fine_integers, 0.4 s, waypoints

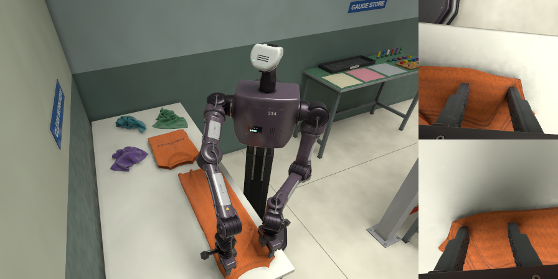R 600 -89 819, 0 0 -100, -81 -58 0, 46. L 484 80 819, 0 0 -100, 81 59 0, 46. Base. Camera 1155 3 1921, -78 -20 -60, -23 97 -3
60047,-8948,81943,27938,-14322,-45,4611,48420,8047,81898,14236,27957,14,4581,0,0,0

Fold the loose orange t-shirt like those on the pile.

60107,-8965,81449,27938,-14335,-22,4612,48386,8078,81473,14239,27957,18,4581,0,-1,3
